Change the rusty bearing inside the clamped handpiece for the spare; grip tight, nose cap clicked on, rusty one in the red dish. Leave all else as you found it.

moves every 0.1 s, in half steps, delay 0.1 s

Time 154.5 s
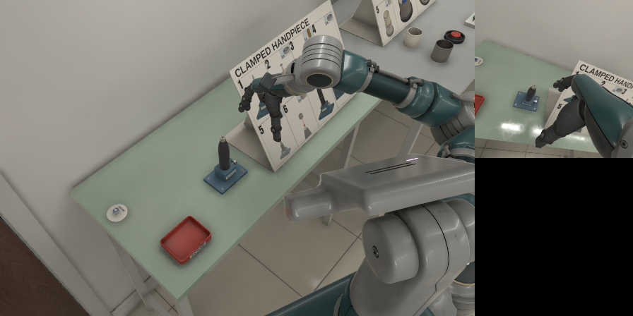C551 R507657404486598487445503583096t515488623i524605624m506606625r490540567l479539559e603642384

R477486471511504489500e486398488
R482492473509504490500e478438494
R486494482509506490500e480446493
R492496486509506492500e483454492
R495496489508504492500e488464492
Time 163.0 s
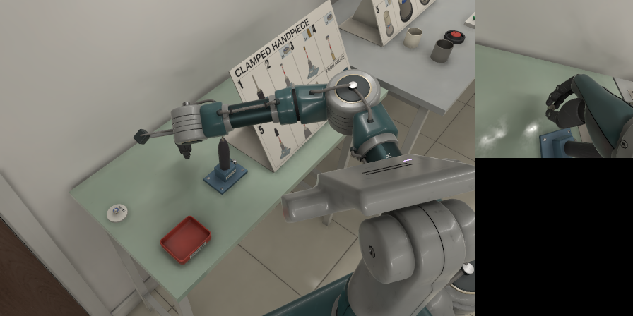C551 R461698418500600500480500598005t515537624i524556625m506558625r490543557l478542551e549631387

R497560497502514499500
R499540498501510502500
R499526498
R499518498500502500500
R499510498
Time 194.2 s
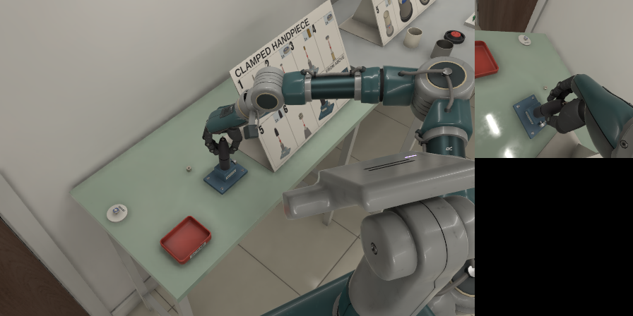C551 R486687412501600501401501517020t514530624i524565625m506566625r490543556l478542551e588625387

R500496500498404501500t501512497m500493497e452594516
R500496500500396500500
R499496498498410501500
R499494498498448501500
hold
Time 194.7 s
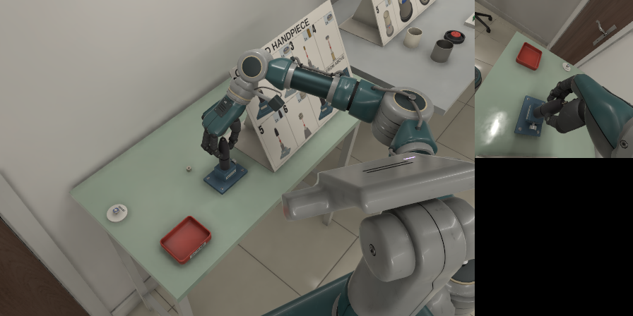C551 R486687412500600500419500442020t515530624i524565625m506565625r490543556l478542551e577645390

hold
hold
R500498496500500500500
hold
hold
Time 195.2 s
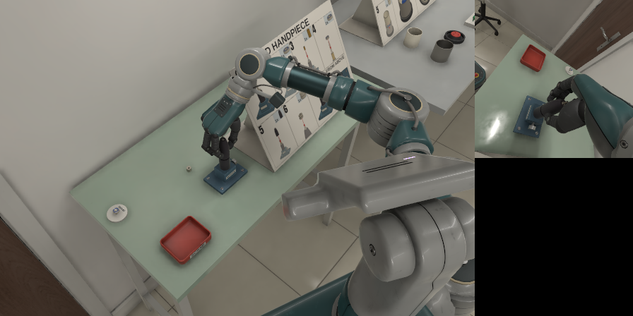C551 R487687412499600499420499439020t514530624i524564625m506565625r490543556l478542551e575646390

R499498498
Rt501508498i499495499m500495499
R499496498501502497500t500502500i500499500m500499500
R499496498501504497500t500499500i500501500m500501500
R499496498502506499500t500499500i500501500m500501500
R499498498500518500500t500498500i500501500m500502500
R499498498500554500500t500497500i500502500m500502500
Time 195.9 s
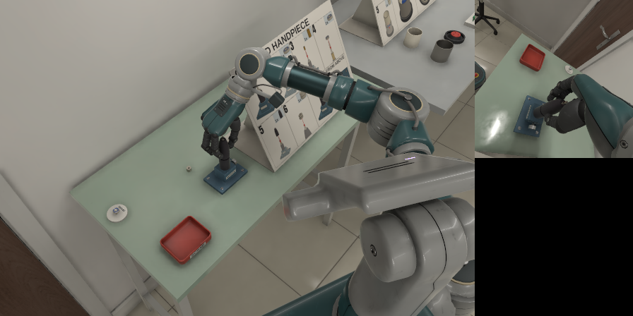C551 R487687412500600500419500441024t514528624i525567626m506567625r490543556l478542551e575645391

R500500496499586498500t500496499i500503499m500503499
R502498495502598499500t500497499i500503499m500501499e567466489
R500498494501596502500t500499500
R498498494501592502500t500499500r500499502l500499501
R497500493500588500500t501499501i499500501m500501501
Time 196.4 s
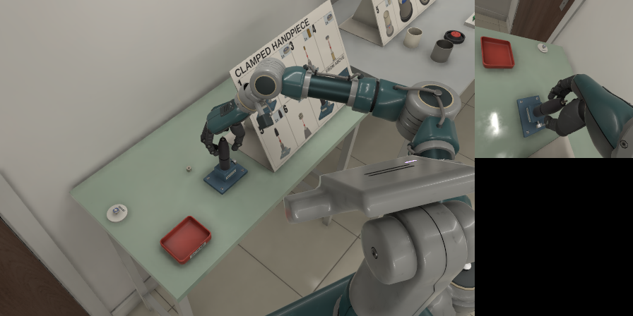C551 R487687412501600500400501503031t514524623i525570625m506570625r490543556l478542551e588640389

R498500494500588500500r500498506l501498505e496476500
R498500494500592500500r500499504l500499504
R497498497500596500500
R497500497502602499500m501500500r500500502l500500502
R497500497502608499500
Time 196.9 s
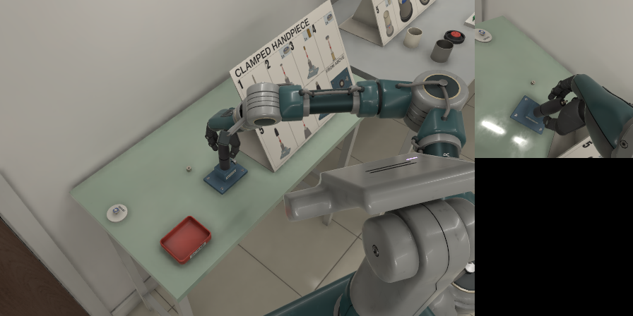C551 R487687411500600499431500572032t515523624i524570626m506571626r490541561l478540556e587633388

R497500497502610499500r500500502l501500502e407484507
R497500497499612498500r500500502
R497498497499612498500r500500502l500500502
R498502496498612496500e394490491
R498502496498610496500r500499501e391462479
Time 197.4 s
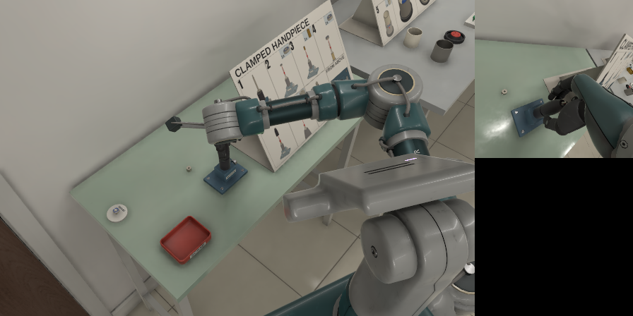C551 R486687411499600500518500598032t515523624i524570626m507571625r490541565l478540558e565631390

R498500496500610496500r500499501l501499501e396450470
R498498496501612497500e401462466
R499498498499612498500e412478466
R499498498499610498500e420498469
R497498499500606500500e432508472
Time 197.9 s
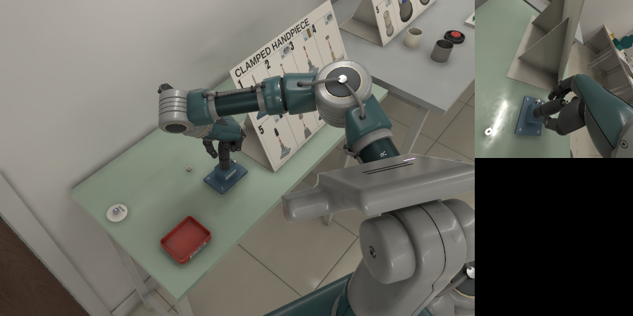C551 R486687411500600500591500542032t515523624i524570626m507571625r490540566l479539560e541622383

R497498499500584500500
R499498498500560500500
R501500497499546498500e471514488
R502502495499544498500e464488476
R501500497502540499500e454472467
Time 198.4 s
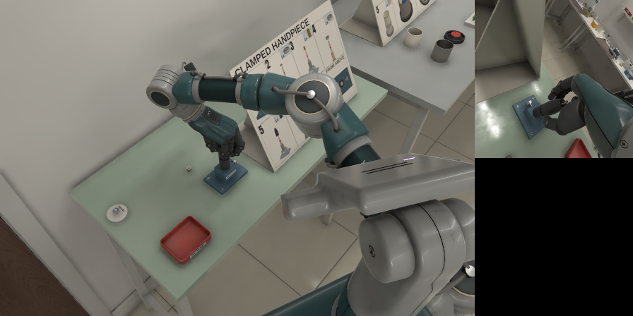C551 R486687412500600499597500475032t515523624i524570626m507571625r490540566l479539560e530625379

R499498498502526499500
R499496498
hold
hold
Rt500501500i500498500m500499500
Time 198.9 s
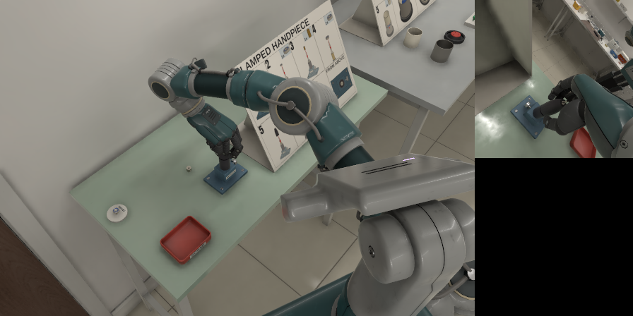C551 R485687412501600500590500457032t515523624i524570626m507571625r490540566l479539560e525621374

Rt500505500i500494500m500495500
Ri500494500m500495500
Rt500505500i500494500m500494500
Rt500505500i500499500m500494500
Rt501503499i499496499m500498499l500500499
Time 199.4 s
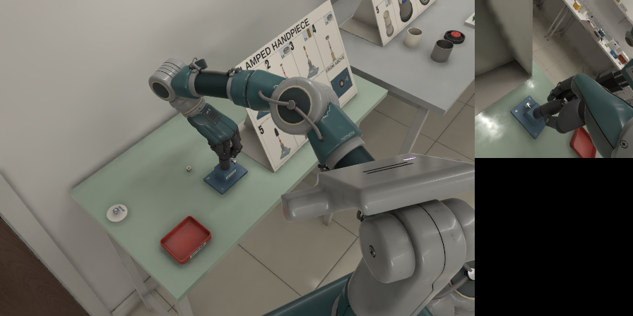C551 R486687412500600500590500457024t515527625i524566626m507566626r490540566l479539560e525621375

Rt501509498i499494498m499496498r500501498l500500498
Rt501510497i499493498m499496497r500500497l501500497
Rr500500497
R500500496500472500500r500500497l501500497
R500500496498428501500r500500497e531484511
R500498496499394503500r500500497l500500498e549470518
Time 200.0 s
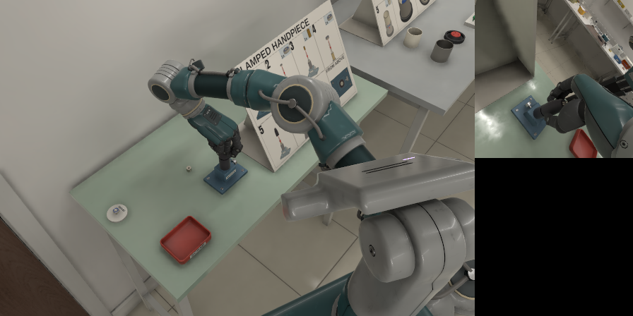C551 R486687412500600500595500469021t515529624i524565626m506565625r490540562l479539556e525621374

R500498496499382503500r500500497l500500498
R502498495500380500500t500511497i499493498m500495499l500501498
R502498495500380500500t500512497i499492498r500501497l500501498e574470521
R502498495500380500500t499513496l500501498e594494532
R503498497499382503500m500495498
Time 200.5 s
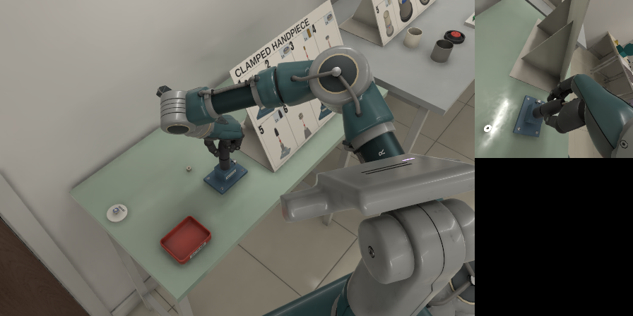C551 R486687411500600500576500565021t516529624i524565626m506564625r491541558l479540553e540611378

R503498497501382502500r499501499l500501499
R503498497500382500500e604490515
R502498495500382500500
R503498497498382501500r500502499l500501499e612512509
R503496497499388503500
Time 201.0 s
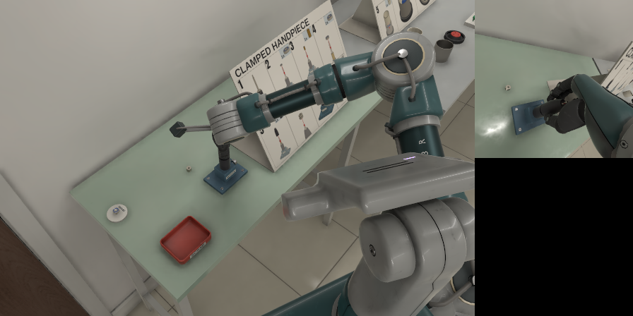C551 R486687411501600500484500599020t516530624i524565626m506565625r490542556l478541551e565609384

R503496497499398503500
R503496497498408501500t498511497i498490497e564526501
R501496497498416501500
R502494499499422503500
R502494499499426503500
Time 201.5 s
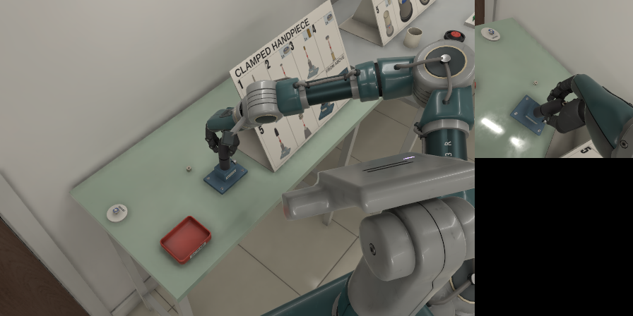C551 R486687412501600501416500554020t514530624i524565626m506566625r490543556l478542550e584615385

R500494500498424501500e519586518
R500492500498422501500e505612522
R500492500496418502500e483612520
R500492500498408501500t502512497m500493497e457594516
R497500499500398500500e428562515
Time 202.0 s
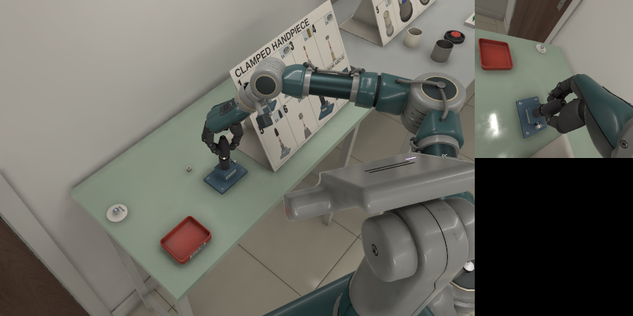C551 R487686412500600500401500489020t513529624i524564626m506565625r490543556l478542550e587635388

R497502499498422501500
hold
R503498497500492500500
Rt501509498i499494498m500496499
Rt501508498
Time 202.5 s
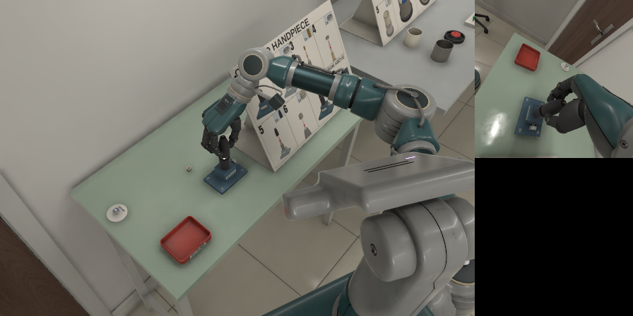C551 R487686412500600499415499448020t514529624i524564626m506565625r490543556l478542550e577643390

Rt502510497
Rt501506499i499496499m500497499
R499500498502502499500t500501500i500499500m500499500
R497500499502504499500t500499500i500501500m500501500
R497504499500504500500t500499500i500501500m500502500
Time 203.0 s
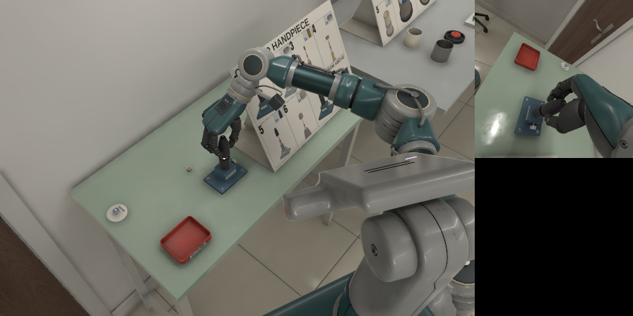C551 R487686412500600500414500448022t514528624i524565626m506566625r490543556l478542550e577643390

R497506497500520500500t500498500i500502500m500502500
R498504496500558500500t500497500i500502500m500503500
R500500496500588500500t500495500i500505500m500503500r500498502l500499502e565472490
R502496495500596500500t501497500r500499504l500499503e554448488
R500498494500590500500r500497504l501498506
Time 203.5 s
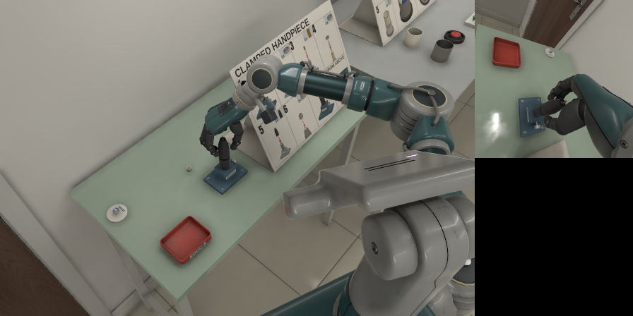C551 R487687412500600500401500489031t514524624i524570626m506570625r490542557l478541552e585641389

R498500494500584500500i499500500r500499506l501499503
R498498494501582502500r500500504
R500500494500584500500r500500504l500500502e492490501
R498500494502592499500e478526509
R497498497502600499500r500500502
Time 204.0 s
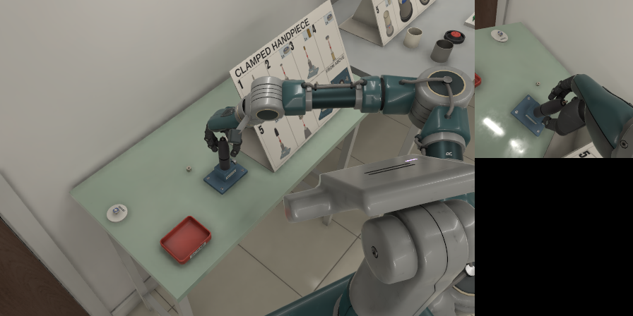C551 R487687411500600499419500559032t514523624i523571626m506570625r490540564l478540557e589631388

R497500497500608500500l500500502
R497498497500606500500r500500501
R498498496502574499500
hold
Rl501499501
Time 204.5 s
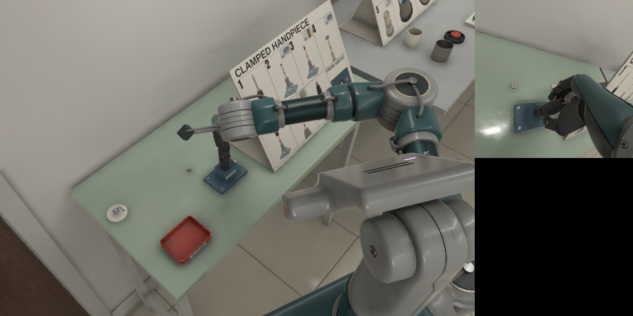C551 R486687411499600500482499598032t514523624i523571626m506570625r490540566l478540559e575633390

R501500497499500498500
hold
Rt501505500i500494500m500495500
R497500497
Ri500493500m500495500
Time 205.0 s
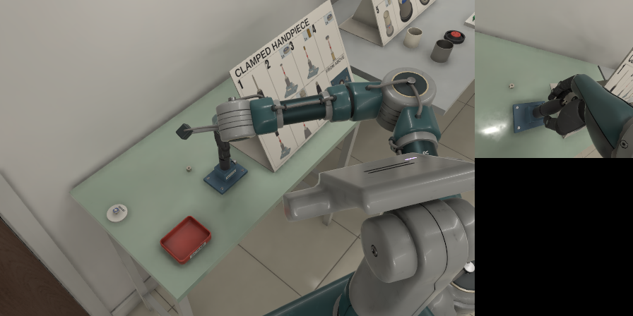C551 R486687411500600500483500599027t515526624i523568626m506568626r490540566l479539560e574633390

Rt500504500i500499499m500494500
Rt500501500i500497499m500499499
Rt500506498i500494498m500497498r500500499l500500499
Rt501509497i499492498m500496497r500500497l501500497
Rm500495498
R498498496500480500500t501509498r500500497l501500497
R498496496500438500500r500500497l501500497
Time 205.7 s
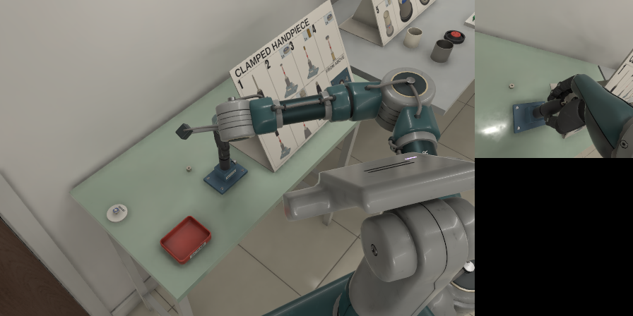C551 R486687412500600500482500598021t515529624i524565625m506565625r490540563l479539557e574633390

R498494496500406500500t501510497i499492498m500495498r500500497e575508492
R498494496500394500500t500512497i499491498m500495498r500500497l500500498
R498494496500398500500t497512497r500500497l500500498e554502490
R498494496499404503500i499490497
R498494496499408503500t492510497i499489497r499501498l500501498
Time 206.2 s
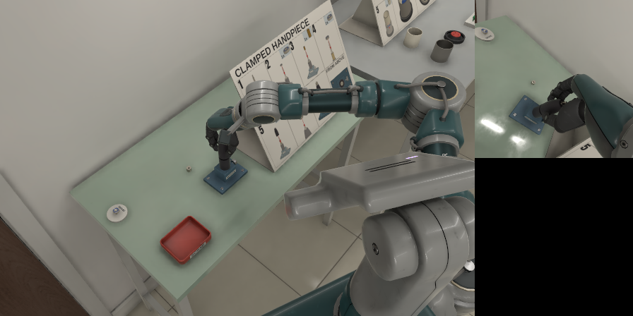C551 R487687412501600500418501558019t522530624i524566626m505563624r491540559l479539553e587635388

R499494498499428503500t490510497m501494499
R500494500499460503500i499493498m501494498l500501499
Ri499496499r500501499l500501499
Rt497512496i500498499m500492497
hold
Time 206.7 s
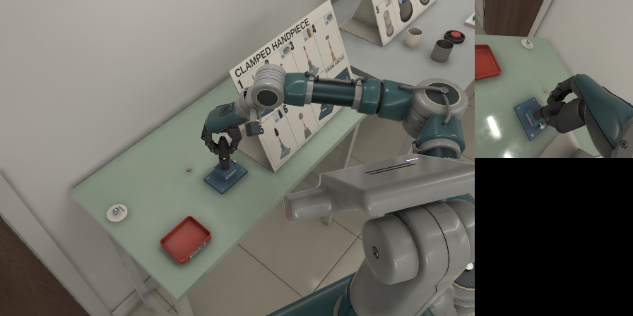C551 R486686411499600500402500519019t515529624i524561625m506565625r490541557l478541551e589638388

R499500498500500500500r500502499l500501500
hold
hold
hold
R498498496500500500500
hold
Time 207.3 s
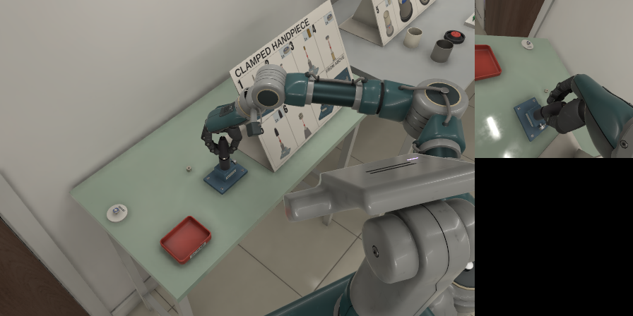C551 R486686411499600500402499519019t515529624i524560624m507565625r490543556l478542551e590639388

R499500498t498513496i499499500
hold
R498498496500500500500
hold
hold
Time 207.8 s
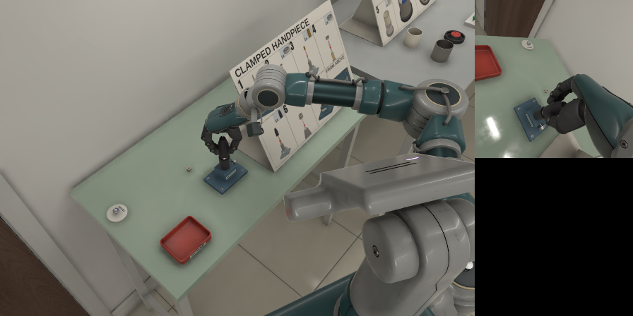C551 R486686411499600500402499519019t514529624i523560625m507565625r490543556l478542551e590639388

Rt500513496
hold
R500500500t500507498m500495498
R502500504501504497500t500501500i500499500m500499500
R503502507500508496500t500499500i500501500m500501500
R503506507501508497500t499499500i500502500m500502500
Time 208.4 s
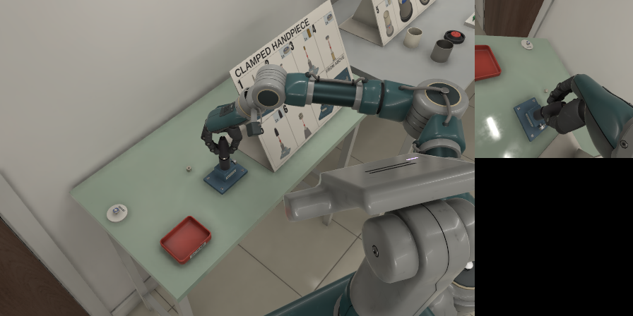C551 R486686411499600500402499520021t515528624i524561625m507566625r490543556l478542551e590639388

R502508506499520498500t499498500i500503500m500502500
R503506501499548498500t499498500i500502500m500503500
R501502497501574497500t499497500i499503500m500503500e496508502
R500498494502590499500e483522505
R498500494502602499500t499499500i499501499
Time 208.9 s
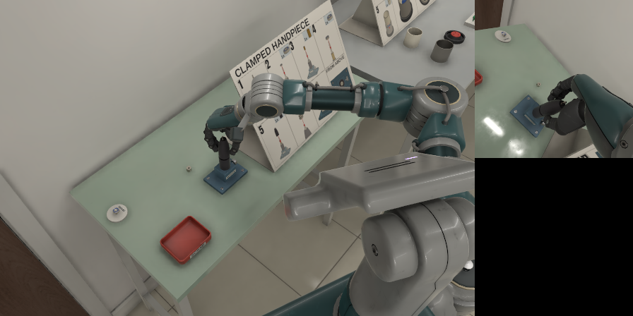C551 R487687412500600499416501555029t514524624i523566625m507570625r490543556l478542551e589638388

R496498495502608499500
R495498493502610499500
R498498494502582499500
R500498496502540499500
Rt501500500i501502501r500499502l500499501
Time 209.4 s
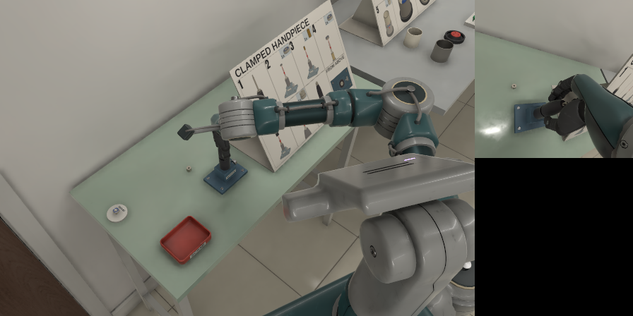C551 R486687412499600500482500598030t514523624i523567624m507571625r490543556l478542551e575639390

R501500497i501503501l500500503
R498500496499500498500l500500503
Rr500497504l500499503
Ri500501500r500498506l500499503
Rt501499500l501498504
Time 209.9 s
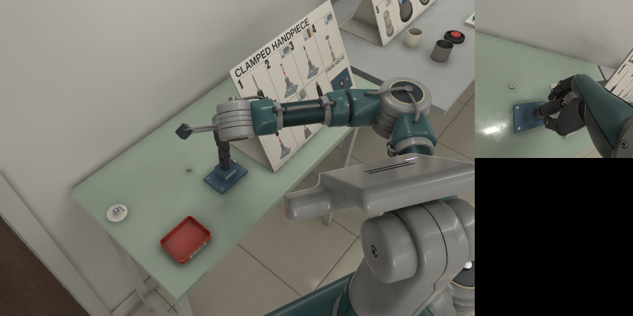C551 R486687411500600500483500599032t514524624i524570625m507571625r490540560l478541555e574639390

Rt501501500i500499500m500499500r500501505l501499504
Rt500504500i500496500m500495500
Ri500496500
Rt500504500i500496500m500495500
Rt500503500i500496500m500499500
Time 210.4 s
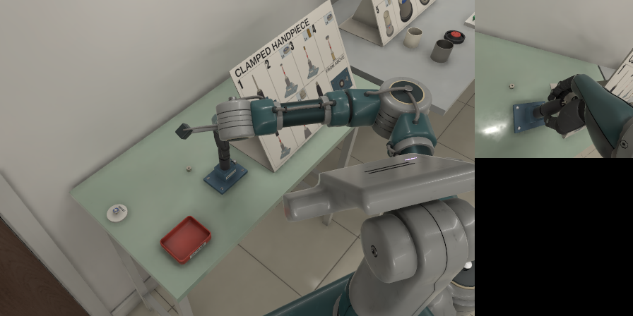C551 R486687412500600500483500599025t515527624i524567625m507567626r490541566l479539559e574639390

Rt500503500i500501500
Ri500499500m500497499
Rt501507498i499496499m499494498r500500497l500500498
Rt501508498i499494499m499493498l501500497
R499500498500468500500t501508498r500500497
R499498498500424500500t501509498i499494499m500493498r500500497l501501498e560502494
R499496498500398500500r500500497l500500498
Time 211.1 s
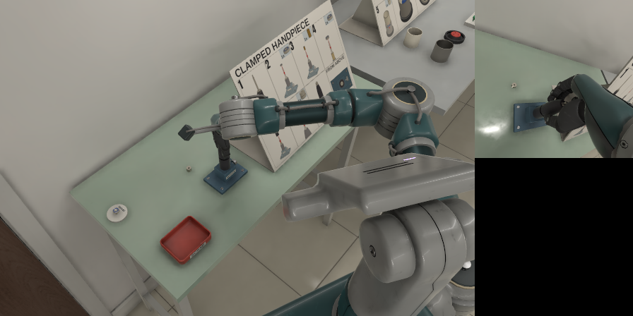C551 R486687412500600500470500595021t516529624i523565626m506565625r490541563l479539557e575639390

R499496498501396502500t497511497i499493498r500500497l500500498
R497496497499400503500t496512496i499491497r500500497l500500498
R497496499499402503500t494513496l500501498
R497494497501408502500t492512496r500501497l500501498
R497494497501438502500t488512496i500490497l500501498e501502502
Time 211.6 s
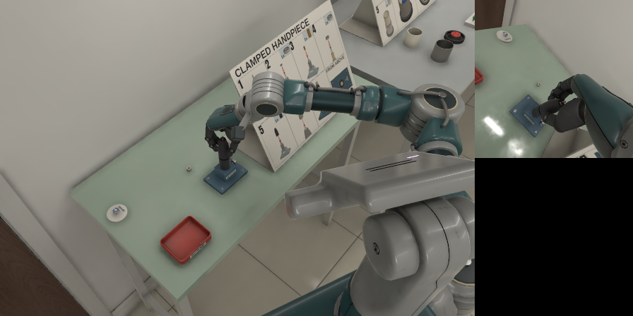C551 R486687412500600499408501539019t522530624i523565625m505563625r490541559l479540553e589642388

R500496500501472502500i500493498
Rr499501499l500501499
R499496498
hold
Rt497507498i499497499m500497498
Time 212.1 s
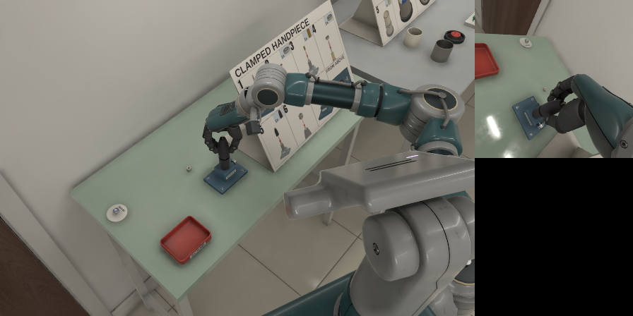C551 R486686412500600500402500520020t515529624i524564625m506564626r490542556l478542551e589642388

R500500500502502499500t507501500i500501500m500498499
R500502500502504499500t507500500i500502500m499499499
R501504497499506498500t505499500i500503500
R502506495499520498500t501499500i500503500m500501500
R501504493499550498500t500498500i500503500m500502500
